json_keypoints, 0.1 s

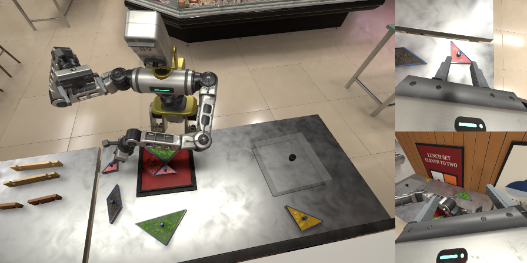R 342 -193 1307, 72 64 -26, 69 -70 20, 110. L 403 -199 965, 9 -64 -77, -99 -14 0, 44. Base. Camera 800 246 1782, -58 -6 -81, -9 100 -1
{"right": {"points": [254.9, -269.7, 1338.5, 296.7, -147.6, 1294.1, 386.4, -238.0, 1320.4]}, "left": {"points": [392.6, -122.8, 1056.9, 371.3, -203.5, 964.9, 434.6, -194.6, 964.7]}, "base": [0.0, 0.0, 0.000]}

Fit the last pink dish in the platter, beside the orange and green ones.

{"right": {"points": [254.9, -269.6, 1338.5, 296.6, -147.5, 1294.2, 386.4, -237.8, 1320.5]}, "left": {"points": [397.6, -135.7, 1042.9, 378.5, -217.0, 951.0, 441.7, -206.9, 951.2]}, "base": [-0.1, 0.1, 0.000]}
